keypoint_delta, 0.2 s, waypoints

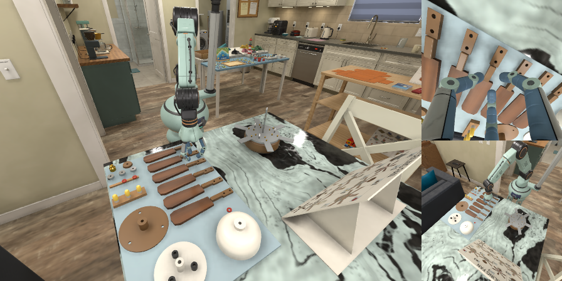R -80 506 623, 0 100 -1, 46 -1 -89, 33, tips 0 -25 147, 21 12 146, -22 12 147. Base. Camera 574, 0 57 82, 100 0 0

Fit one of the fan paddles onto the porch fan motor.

R501501500498500503502500495t500500500i500501500m500500500 B500500500
